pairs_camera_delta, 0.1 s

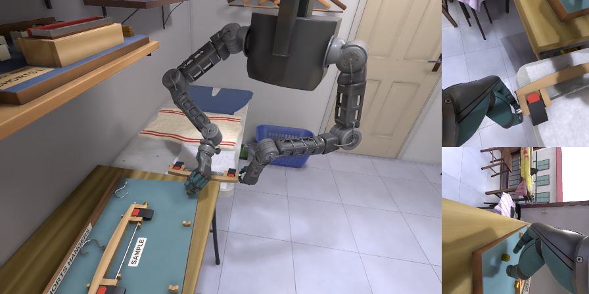R -117 152 920, -70 71 10, 43 52 -74, 17, tips 15 24 124, 15 68 126, 7 43 74, -10 40 66. L 94 135 1143, -33 13 93, 15 -97 19, 5, tips 16 -32 125, 17 -58 125, 7 -45 62, -10 -43 56. Base. Camera 1500, 4 -83 -56

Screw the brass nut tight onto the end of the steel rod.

R: position x=+0 y=+7 z=+4 rotation rx=+0.0 ry=+0.0 rz=+0.1 grip=-3 thumb thumb_x=+0 thumb_y=+2 thumb_z=+0 index index_x=+0 index_y=-3 index_z=-1 middle middle_x=+0 middle_y=+0 middle_z=-1 ring ring_x=+0 ring_y=+0 ring_z=+0 | L: position x=+0 y=+0 z=+0 grip=-5 thumb thumb_x=+2 thumb_y=-11 thumb_z=-3 index index_x=+2 index_y=+12 index_z=-4 middle middle_x=+0 middle_y=+0 middle_z=+0 ring ring_x=+0 ring_y=+0 ring_z=+0 | base forward=+0 left=+0 turn_left=+0.0
